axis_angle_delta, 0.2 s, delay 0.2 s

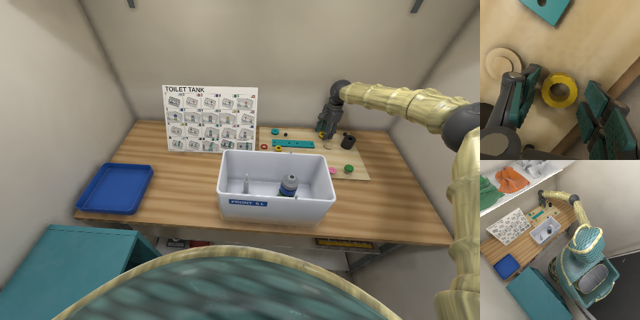R 975 -195 37, 0 -1 -100, 88 48 -1, 57. Base. Camera 126 19 703, 63 17 -75, 26 -97 0

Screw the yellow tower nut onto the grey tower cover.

position: 0.0 0.1 -0.9; rotation: -0.05 -0.96 0.29 0.1
base: 0.0 0.0 0.0
